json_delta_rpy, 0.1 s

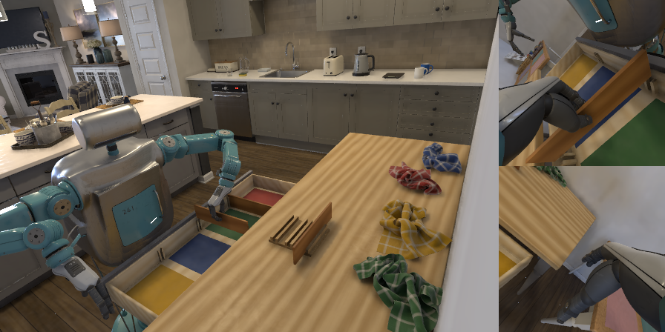R 441 -350 984, 0 0 -100, 100 0 0, 96, tips 15 -12 123, 21 106 124, 4 106 125. L 353 230 862, 1 2 -100, 6 100 2, 3, tips 15 -36 124, 21 -55 125, 4 -54 125. Base. Camera 1173 -566 1616, -56 71 -43, 81 57 -11

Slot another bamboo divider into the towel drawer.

{"left": {"position": {"x": 0.1, "y": 0.0, "z": -2.1}, "grip": 0.00}}
